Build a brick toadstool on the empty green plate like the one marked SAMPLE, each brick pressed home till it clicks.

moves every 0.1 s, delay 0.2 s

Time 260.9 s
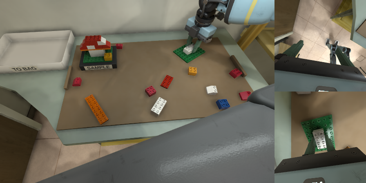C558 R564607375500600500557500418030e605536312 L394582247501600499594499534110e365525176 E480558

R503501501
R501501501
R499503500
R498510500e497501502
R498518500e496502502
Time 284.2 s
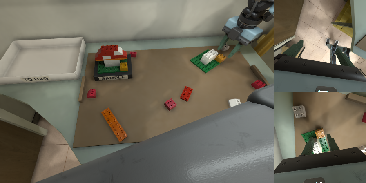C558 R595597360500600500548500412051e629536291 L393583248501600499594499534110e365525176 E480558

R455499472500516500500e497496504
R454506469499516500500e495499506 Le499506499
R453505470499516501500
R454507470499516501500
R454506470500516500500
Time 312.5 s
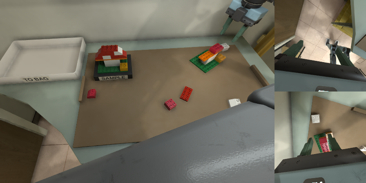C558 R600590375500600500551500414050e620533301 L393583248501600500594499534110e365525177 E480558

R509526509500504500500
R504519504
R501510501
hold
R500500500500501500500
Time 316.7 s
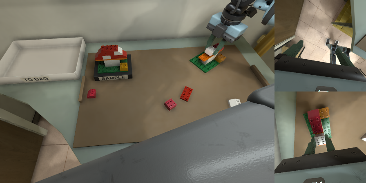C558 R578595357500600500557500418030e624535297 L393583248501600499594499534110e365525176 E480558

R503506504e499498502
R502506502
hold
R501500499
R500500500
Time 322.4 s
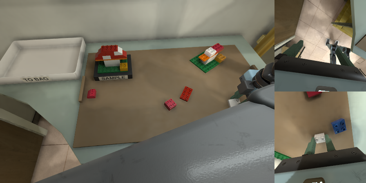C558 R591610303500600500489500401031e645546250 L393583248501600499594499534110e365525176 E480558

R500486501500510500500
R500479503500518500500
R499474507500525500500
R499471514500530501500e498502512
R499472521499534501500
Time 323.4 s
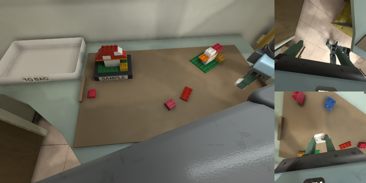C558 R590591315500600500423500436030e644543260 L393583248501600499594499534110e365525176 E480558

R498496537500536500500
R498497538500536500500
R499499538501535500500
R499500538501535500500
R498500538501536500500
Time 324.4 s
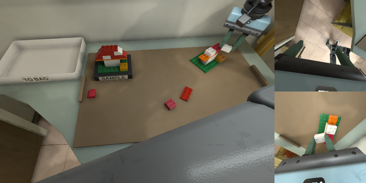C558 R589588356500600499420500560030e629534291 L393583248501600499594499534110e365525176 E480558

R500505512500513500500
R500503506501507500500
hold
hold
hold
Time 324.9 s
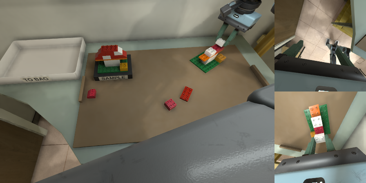C558 R589590365500600500443500582030e624533297 L393583248501600499594499534110e365525176 E480558

hold
R499502498
R498504497499501500500
R498506498
R499506500500500500500
R499503499
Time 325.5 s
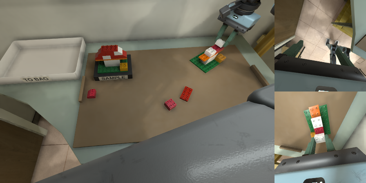C558 R588591365500600500444500583030e624533297 L393583248501600499594499534110e365525176 E480558

hold
R501501499
R502501501
R501501502
R500501502
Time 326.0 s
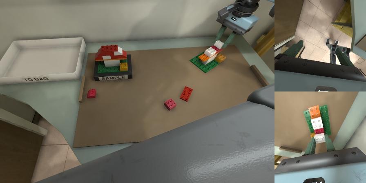C558 R588592364500600500443500583030e624534297 L393583248501600499594499534110e365525176 E480558

R498501501
R498501500
R499501499
R501502499
R501507500
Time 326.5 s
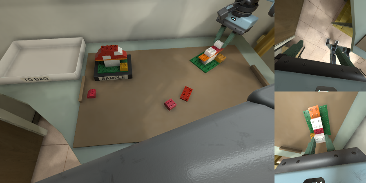C558 R588592365501600500444500583030e624534297 L393583248501600499594499534110e365525176 E480558

R501512500
R501513500
R501512500
R501505500
R501498499
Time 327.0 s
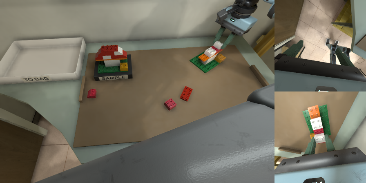C558 R588593365500600501444500583030e624534298 L394583248501600500594499534110e365525177 E480558

R501496499
hold
hold
hold
hold
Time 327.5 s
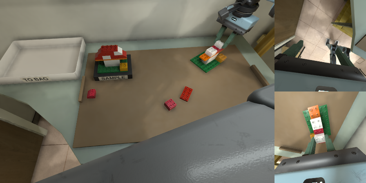C558 R588592364500600500444500583030e624534297 L393583248501600499594499534110e365525176 E480558

R500502501
R500503500500500500512
hold
R500501500
hold
R500499500
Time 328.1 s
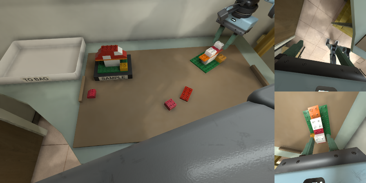C558 R588593364500600500444500583042e624534297 L393583248501600499594499534110e365525176 E480558

R499492500500498500500
R496484498500494500500
R485480494500488500500e498491501 Le500500500
R473482489500482500508
R461490485500477500500
R453499482500475500500
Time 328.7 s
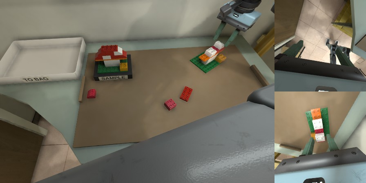C558 R585587363500600500436500577042e624532297 L393583248501600499594499534110e364525176 E480558

R450503481500474500500
R450505481500473500500e484496514
R450505481500473500500e481495516
R449505481500473500500e478495517
R450505480499474500500e475495518
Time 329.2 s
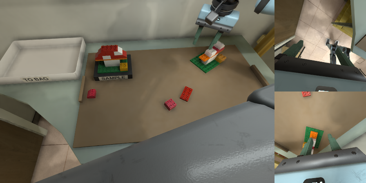C558 R561586354500600500409500540050e618530302 L393583248501600499594499534110e365524176 E480558

R450505481499474500500
R449504481500473500500
R450505481500474500500
R450505480500474501500
R450504481500474501500e462496515
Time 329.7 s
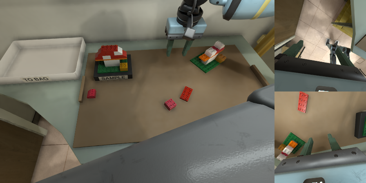C558 R534588344501600500400501491050e603528312 L393583248501600499594499534110e365524176 E480558

R450505481500473500500
R450504481500473500500
R450505480500474500500
R450505481500474501500
R450505481500474501500
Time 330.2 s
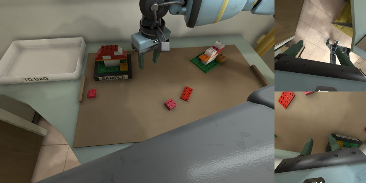C558 R507591334501600500417500445050e582527321 L394583248501600499594499534110e365524176 E480558

R450504481500474500500e452501502
R450504480501473500500e451501499
R451505480501473501500e451503496
R451506481500474500500 Le500502501
R451505482500474500500
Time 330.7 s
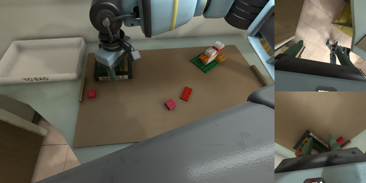C558 R480593324501600500453500412050e556529323 L393583248501600499594500534110e365524176 E480558

R458509483500477500500
R466511487500481501500
R479514492500486501500
R490514497500491501500
R497509499500495501500
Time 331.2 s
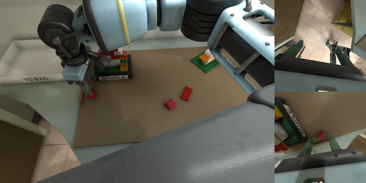C558 R457598315501600500496500400050e532533318 L394583248501600499594499534110e365525177 E480558

hold
hold
hold
R502504503
R504508505500501500500
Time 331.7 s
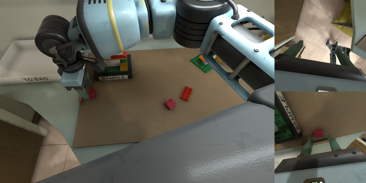C558 R454601314500600500505500400050e530536317 L393583248501600499594499534110e365525176 E480558

R503513504
R501516502
R500516500
R500513500
R500508500
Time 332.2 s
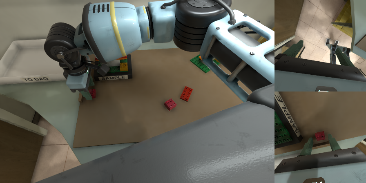C558 R455607315500600500504500400050e531539317 L394583248501600499594499534110e365525176 E480558

hold
hold
R500500500500500500460
R500500500500500500460
R500500500500500500460
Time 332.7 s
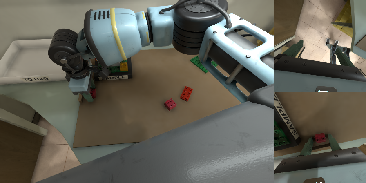C558 R455610315500600500504500400050e530541317 L394583248501600500594499534110e365525176 E480558

R500500500500500500469
R500498500
R501491500500499500500
R504483501500498500500
R512476504500497500500
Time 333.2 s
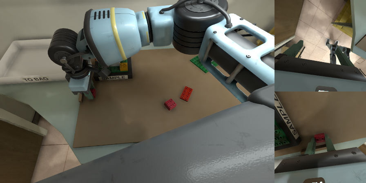C558 R455610315500600500504500400030e530541317 L394583248501600499594499534110e365525176 E480558

R523473508500495500500
R536475512500494499500
R545481515500494499500e544483510
R549488516500494500500
R551493516500493500500
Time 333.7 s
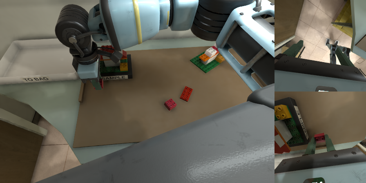C558 R467597319500600500512500401030e541534320 L394583248501600500594499534110e365525176 E480558

R551497517500493499500
R551498517500494499500
R551498517500494499500
R551498517500493500500
R551498517500493500500e549498490
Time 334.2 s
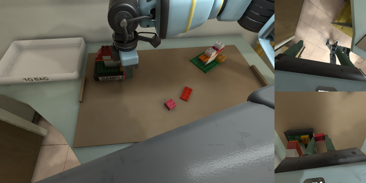C558 R494594328500600500524500403030e568531323 L393583248501600500594499534110e365525176 E480558

R551499517500493500500
R551498517500494499500
R551499517500494499500
R551498517500493500500
R551499517500493500500
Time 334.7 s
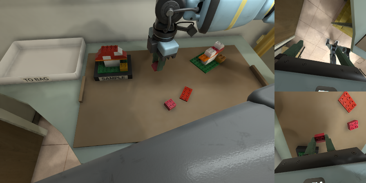C558 R522594337500600500536500407030e593532318 L393583248501600500594499534110e364525177 E480558

R552499517500494499500e535500479
R551499517501494499500
R551499517501493500500
R550500516500493500500
R545502515500494499500
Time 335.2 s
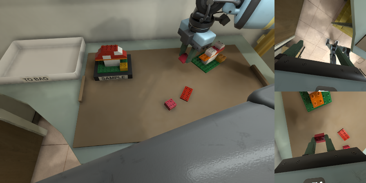C558 R549592345500600501548501412030e613532306 L394583248501600500594499534110e365525176 E480558

R537503512500495499500
R526504509
R516505506500498500500
R508504503
hold
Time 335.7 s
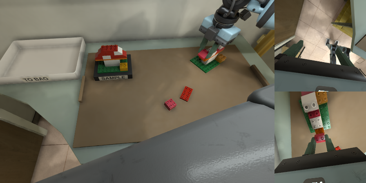C558 R569594352500600500555500417030e623535298 L393583248501600500594499534110e364525176 E480558

hold
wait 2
R504502503500499500500
R507504506
R506506505
R503505502
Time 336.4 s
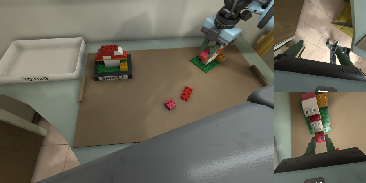C558 R571595352500600500556500417030e624536297 L394583248501600499594499534110e365525176 E480558

hold
R501501500
R501501501
R500501502
hold
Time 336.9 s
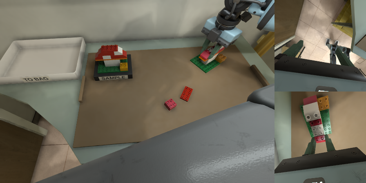C558 R573597354500600500557500418030e624536297 L394583248501600499594499534110e365525176 E480558

R500502500
R500506499
R501511500
R501511500
R501510500
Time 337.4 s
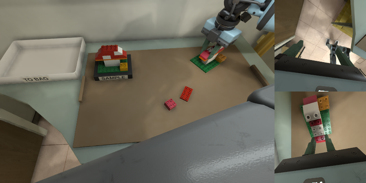C558 R573597354500600500556500417030e624536297 L394583248501600500594499534110e365525177 E480558

R501504500e501498499
R501498500e501495499
R500497500
hold
R499498499
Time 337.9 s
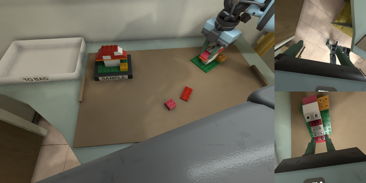C558 R573597354500600500556500417030e624536297 L394583248501600499594499534110e364525176 E480558

R500498500
hold
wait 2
R500501500
R500503500500500500512
R500503500
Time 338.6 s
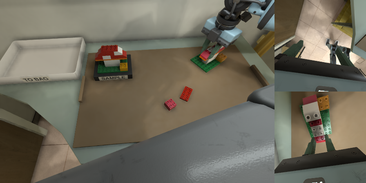C558 R573597354500600500557500418030e624535297 L393583248501600499594499534110e365525176 E480558

hold
hold
R500499499
R499492498
R496485495
R488484485
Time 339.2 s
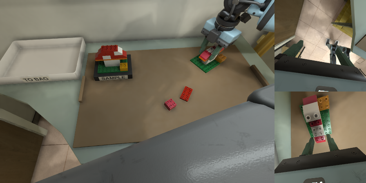C558 R573597354500600500557500418042e624536297 L393583248501600499594499534110e365525176 E480558

R479487474500500500508
R471494465500501500500
R468500460
R466504458
R466506458e492496509
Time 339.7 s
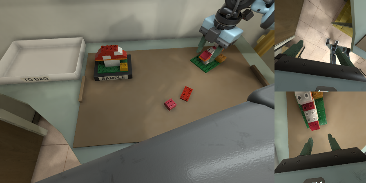C558 R564591344500600500556500417050e625534296 L393583248501600499594499534110e365525176 E480558

R465508458500501500500
R466508458
R466509458499501500500
R467510459
R470512464
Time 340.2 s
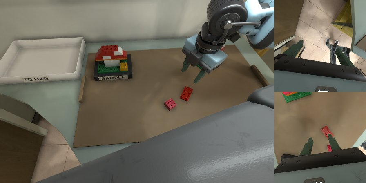C558 R546594321500600501555501417050e620534301 L394583248501600499594499534110e365525176 E480558

R476512470e477500517
R484511480
R490510488
R495507494
hold
